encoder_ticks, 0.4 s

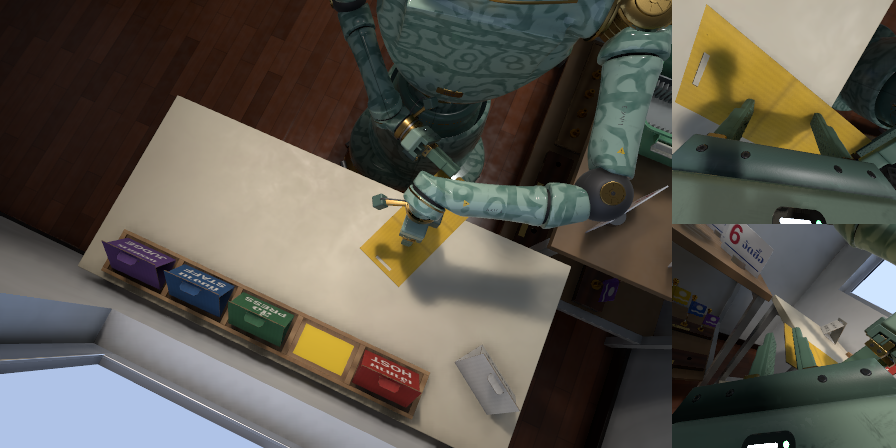R joints -16 10 -31 116 100 -31 37, 321 48 14, 53 85 1, 52 -33 78, 24. L joints 88 10 -94 92 106 -102 18, 464 -11 13, 0 2 -100, -99 12 0, 79. Torso joints 226. Base. Camera 749 -118 1062, -22 -5 -97, -25 97 0
1862,2165,1699,3372,3184,1701,2464,24,3051,2158,974,3089,3260,887,2257,79,226,0,0,2048

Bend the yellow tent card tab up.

1838,2126,1749,3356,3209,1627,2063,24,3047,2157,973,3085,3257,888,2253,80,227,0,0,2048
